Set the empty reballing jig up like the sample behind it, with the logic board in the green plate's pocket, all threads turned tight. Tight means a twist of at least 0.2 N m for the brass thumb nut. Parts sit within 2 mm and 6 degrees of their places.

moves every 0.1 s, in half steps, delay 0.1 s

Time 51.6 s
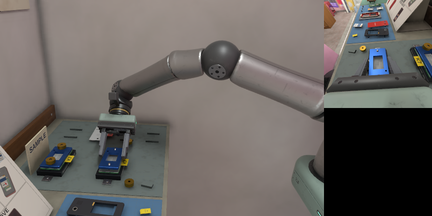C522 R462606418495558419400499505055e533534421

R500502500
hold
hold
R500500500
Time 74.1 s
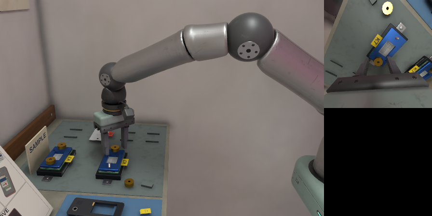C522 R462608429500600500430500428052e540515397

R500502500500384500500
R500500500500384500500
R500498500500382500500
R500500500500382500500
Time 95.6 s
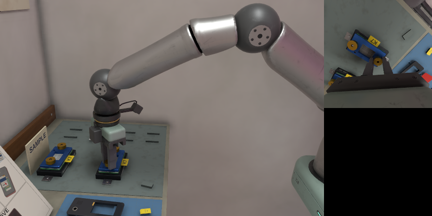C522 R461607409500600500551500414025e543511396

R502504499500614500500
R502504499500614500500
R502504499500616500500
R502504499500614500500
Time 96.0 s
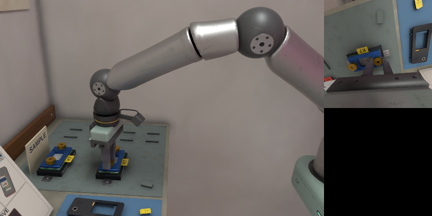C522 R461607409500600500467500405025e542513390

R502504499500614500500e496518462
R502504499500614500500
R502504499500614500500
R502504499500616500500
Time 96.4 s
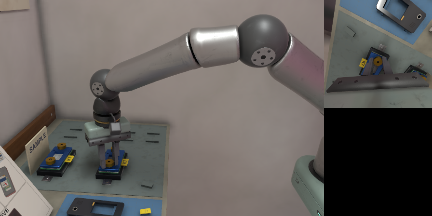C522 R461607409500600500407500463025e542516383

R502504499500616500500
R502504499500614500500
R502504499500614500500
R500504500500616500500e496526470
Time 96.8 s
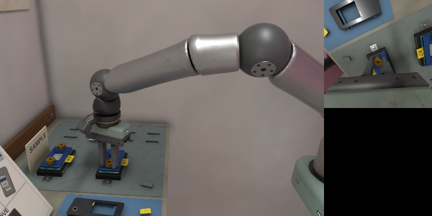C522 R461607409500600500412500547025e541520378

R500504500500616500500
R500504500502614499500
R500504500500614500500
R500504500501606502500
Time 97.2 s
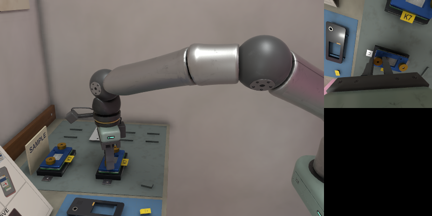C522 R461607409500600500479500598025e540525372

R500502500500566500500
R500502500500524500500
hold
hold
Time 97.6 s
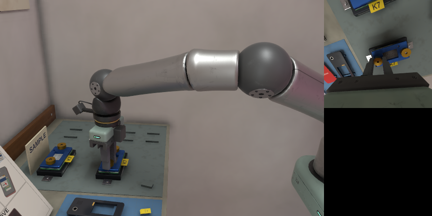C522 R461607409500600500529500596025e540527370

R500502500502502499528
hold
R500502500500500500500
hold
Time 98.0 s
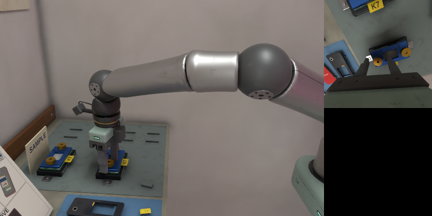C522 R461608409501600501530499595053e540527370

R500500500500492500500
R500500500500450500500e501494504
R500500500500406500500
R500500500500386500500
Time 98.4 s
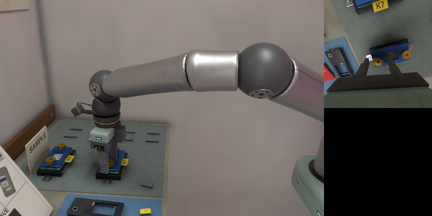C522 R461608409500600501514499599053e540527370

R498500501500382500500
R500500500499384498500e503482520
R500500500499384498500
R500498500500382500500
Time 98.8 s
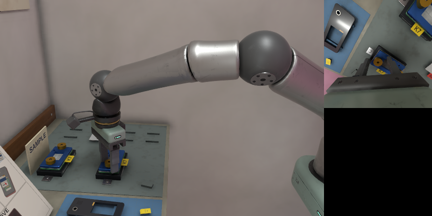C522 R461608409500600501433500574053e541522375

R500498500500382500500
R500500500499384498500
R500502500500384500500e501486524
R500500500500382500500
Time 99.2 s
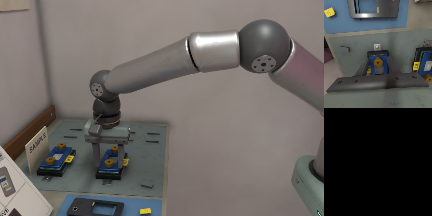C522 R461608409500600500400500493053e541517381

R502500499500382500500
R500500503500384500500
R500500500500384500500
R499500498500382497500
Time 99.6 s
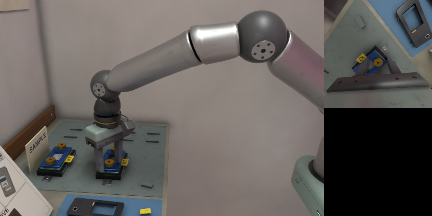C522 R461608409499600500443500418053e542514388

R500498500500382497500e500494526
R500500500500384500500
R500500500500384500500
R501500502500384500500
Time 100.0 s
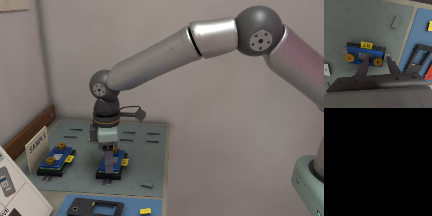C522 R461608409500600500529500404053e542512394

R500500500499384498500
R502500499499382498500
R500502500500382500500
R500500500500384500500e501498524
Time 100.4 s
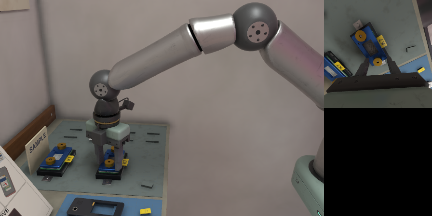C522 R461608409501600500593499463053e543511402

R500500500500384500500
R500500500500382500500
R501500502500382500500
R500500500499384498500
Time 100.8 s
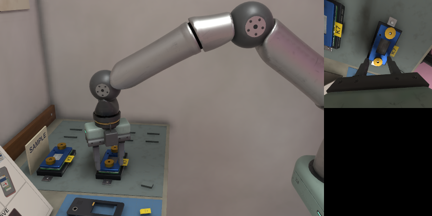C522 R461608409500600500587500550053e543510408

R500500500499392498460
R500500500500432500460
R500500500500476500468
hold
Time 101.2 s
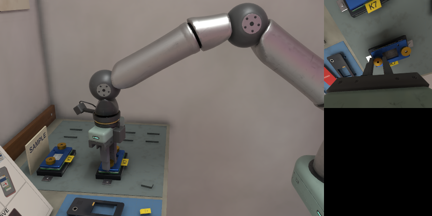C522 R461608409501600501531499595025e543511414

R500500500500510500500
R500500500501552502500
R500500500501594502500e500496467
R500500500500614500500
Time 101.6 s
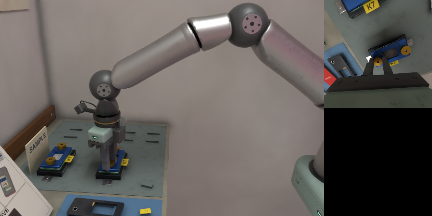C522 R461608409500600500545499589025e543511413

R500500500500616500500
R500500500501616502500
R500500500501618502500
R500500500500618500500
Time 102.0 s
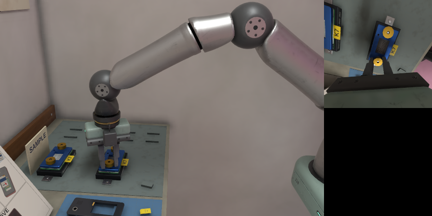C522 R461608409500600500597500523025e543511406

R501500502500616500500
R501500502500616500500e497502461
R501500502500618500500
R501500502502618499500
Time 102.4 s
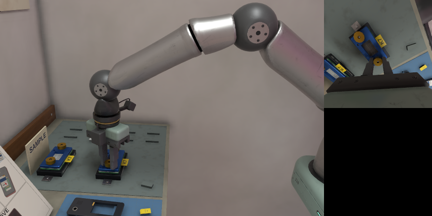C522 R461608409500600500578500438025e543511399

R503500500500618500500
R503500500501616502500
R503500500502616499500
R503500500500618500500
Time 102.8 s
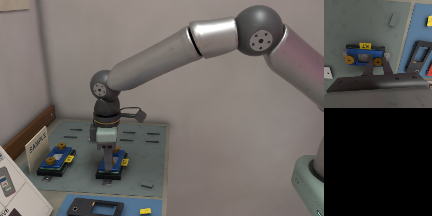C522 R461608409499600500500500400025e542512392

R502500499500618500500
R502500499500616500500e495518465
R502500499500616500500
R502500499500618500500
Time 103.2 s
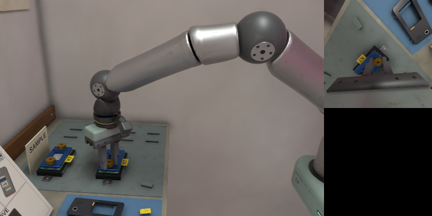C522 R461608409499600500422500438025e542515385

R502500499500616500500
R502500499500616500500
R502500499500618500500
R502500499500618500500e496524470
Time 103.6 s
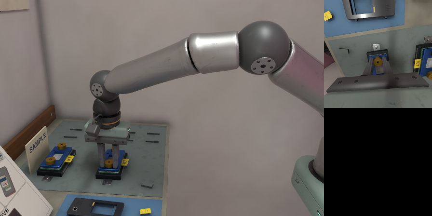C522 R461608409500600501402500522025e541519379

R502500499500616500500
R500502500500616500500
R500502500501618502500
R500502500501618502500
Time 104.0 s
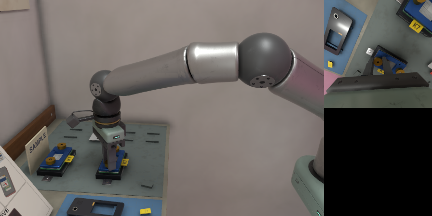C522 R461608409500600500456500590025e540524374

R500500500500608500500e494526479
R500500500500568500500
hold
hold
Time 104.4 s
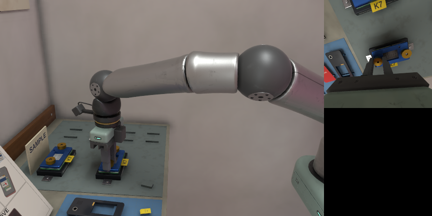C522 R461608409500600500528500596025e540528369

hold
R500500500502500499528
hold
R500502500500500500500
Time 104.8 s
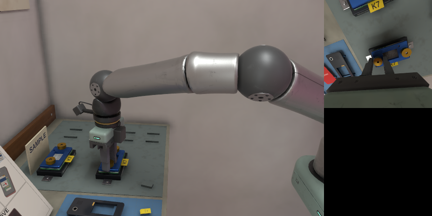C522 R461608409500600500530500596045e540528369

hold
R500500500500474500500
R500500500500426500500
R500500500500392500500
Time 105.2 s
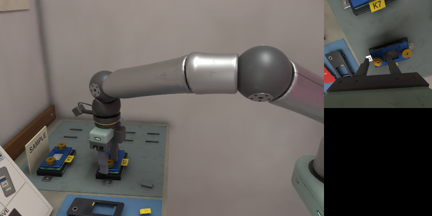C522 R461608409501600500522499598053e540528370

R500498500500384500500
R500498500500384500500
R500500500500384500500e503480520
R501500502499382498500
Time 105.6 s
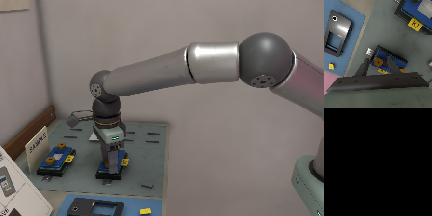C522 R461608409500600501441499581053e541522374

R500500500499382498500
R498500501500384500500
R500500500500384500500e503484523
R500500500500382500500
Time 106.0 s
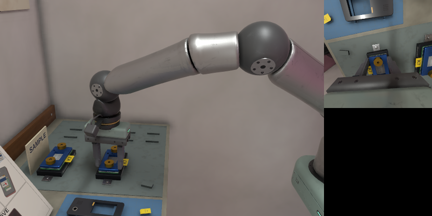C522 R461608409500600501400500504053e541518380

R500500500500382500500
R500500500500384500500
R500500500500384500500
R500500500502382499500e500492526
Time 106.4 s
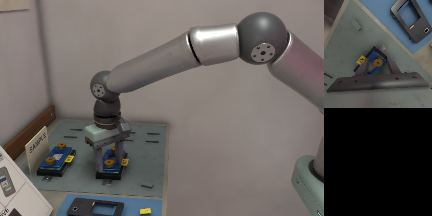C522 R461608409499600500434500425053e542514387

R500498500500382497500
R500500500499384498500
R501500502500384500500
R502500499500382500500
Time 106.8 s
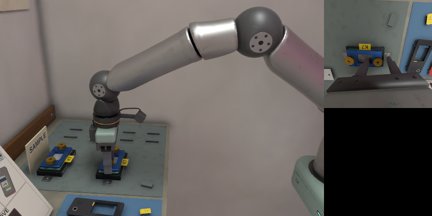C522 R461608409500600500518500402053e542512393

R499500498500382500500
R498500501500384500500e500498526
R500500500500384500500
R502500499499384498500
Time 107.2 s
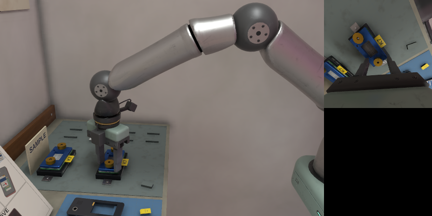C522 R461608409500600500588500453053e543511400

R501500502499382498500
R500500500500382500500
R500500500500384500500
R500500500500384500500
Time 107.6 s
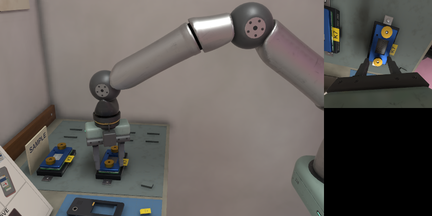C522 R461608409500600500592500540053e543511408

R500502500500384500500
R500500500500410500460e501502517
R500500500500458500460
R500500500500490500467
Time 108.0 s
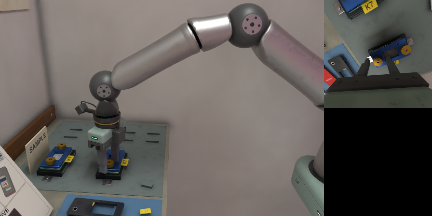C522 R461608409500600501534499594033e543511414

hold
R500500500500528500500
R500500500500574500500
R500500500500606500500
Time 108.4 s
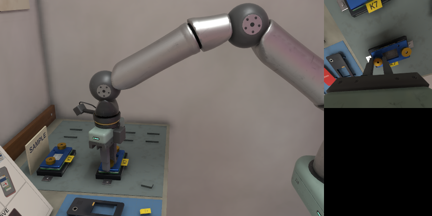C522 R461608409500600501537499593025e543511413

R500500500500616500500
R500500500501618502500
R500500500501618502500
R500500500500618500500
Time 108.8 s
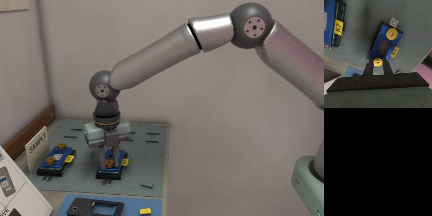C522 R461608409500600500594500533025e543511407

R500500500500616500500e499500463
R500500500500616500500
R500500500500618500500
R500500500500618500500
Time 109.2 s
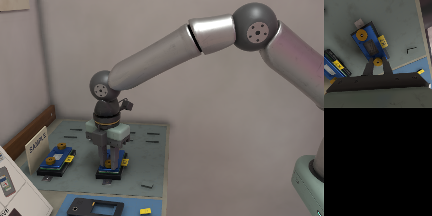C522 R461608409500600500585500447025e542511400

R500500500502616499500
R502500499502616499500
R502500499501616502500
R502500499501618502500e500510462
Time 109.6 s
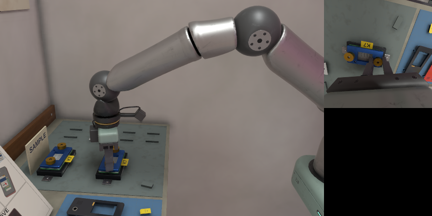C522 R461608409500600500511500401025e542512393

R502500499500618500500
R502500499500618500500
R502500499500616500500
R502500499500616500500
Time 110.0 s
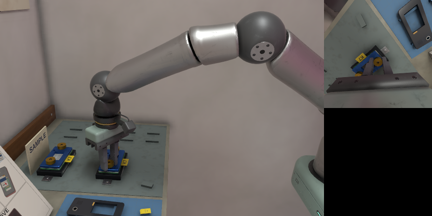C522 R461608409500600500429500429025e542515386

R502500499500618500500e497520467
R502500499500618500500
R502500499500616500500
R502500499500616500500
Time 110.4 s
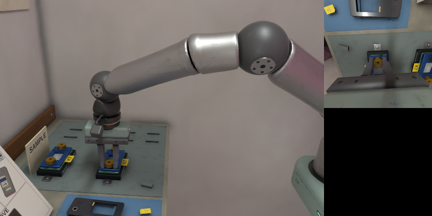C522 R461608409500600500401500511025e541519379

R500500500500618500500
R500500500500618500500e496524472
R500500500500616500500
R500500500503616500500
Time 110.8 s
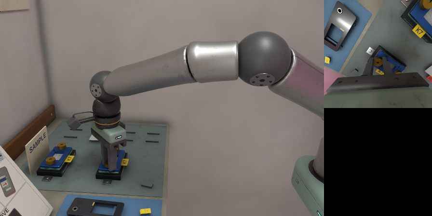C522 R461608409500600500447500585025e540523374

R500500500503618500500
R500500500500592500500
R500500500500542500500
R500500500500510500500
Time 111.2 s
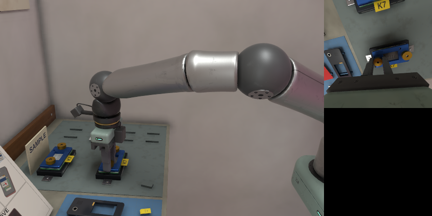C522 R461608409500600500526500597025e540527370

hold
hold
R500500500500500500528
hold
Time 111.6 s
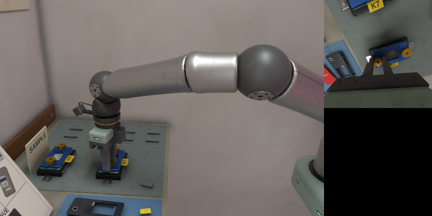C522 R461609409500600500530500595025e540528370

hold
hold
R500500500500474500500
R500500500500430500500e502492506
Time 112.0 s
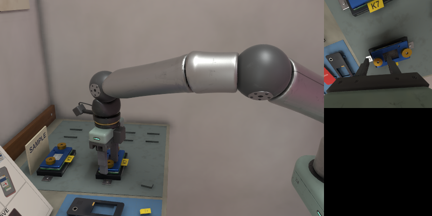C522 R461609409500600500527500596053e540528370

R500500500500400500500
R500500500500390500500
R501498502500390500500
R500500500500390500500
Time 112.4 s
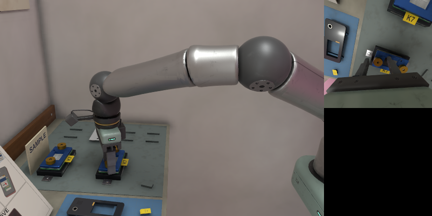C522 R461609409500600501454500589053e540524373

R500500500500390500500e502484519
R500500500500390500500
R500500500500390500500
R500500500499390498500
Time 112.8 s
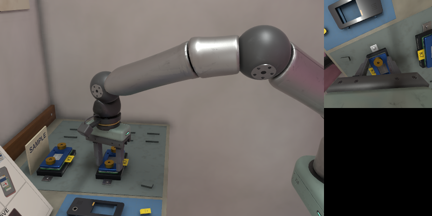C522 R461609409500600501403499525053e541520377

R500500500500390497500
R500500500500390500500
R500500500500390500500e502486522
R500500500500390500500
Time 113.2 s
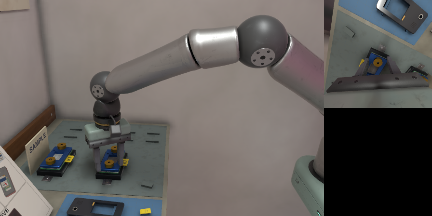C522 R461609409500600500417500444053e542516384

R499500498500390500500
R501500502500390500500
R500500500500390497500
R500498500500390497500
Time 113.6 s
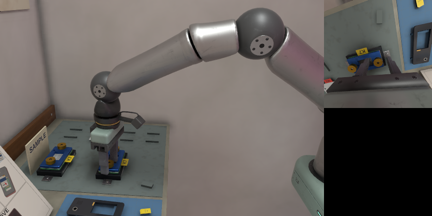C522 R461609409500600500487500401053e542513390

R500500500500390500500
R500500500498390501500e503494523
R500500500500390500500
R500500500502390499500
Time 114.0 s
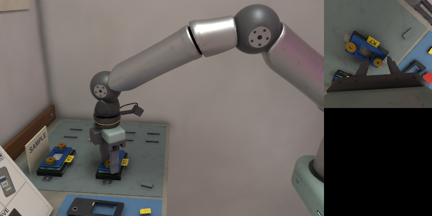C522 R461609409500600500565500424053e542512396

R501500502499390498500
R500500500499390498500
R500500500500390500500
R502500499500390500500
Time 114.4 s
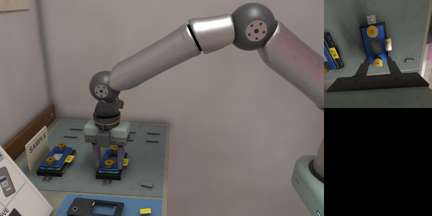C522 R461608409500600500600500499053e543511403

R500500500500390500500
R500500500500390500500
R500502500499390498500e500504526
R500502500499390498500
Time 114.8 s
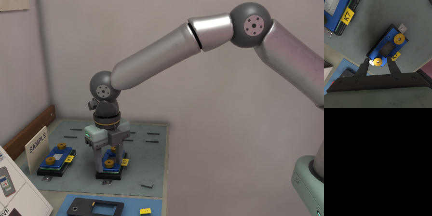C522 R461608409500600501567499574053e543511410

R500500500500416500500
R498498501500460500500
R500500500500490500500
hold
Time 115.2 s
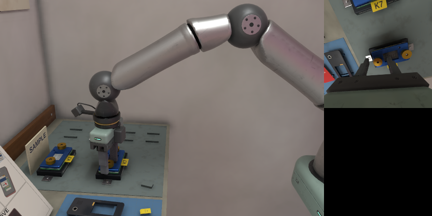C522 R461608409501600501524499597053e543512414

hold
R500500500500500500460
R500500500500500500460
R500500500500502500464
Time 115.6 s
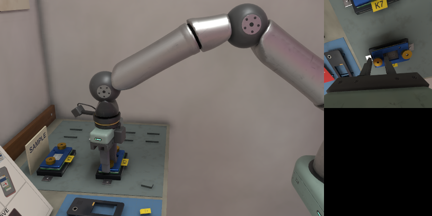C522 R461609409501600501524499597025e543512414

hold
R500500500500526500500
R500500500500570500500
R500500500500600500500
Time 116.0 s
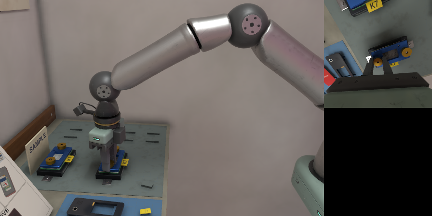C522 R461609409501600500539499592024e543512413

R500500500501608502500
R500500500501610502500
R500500500500610500500
R500500500500610500500e499500463
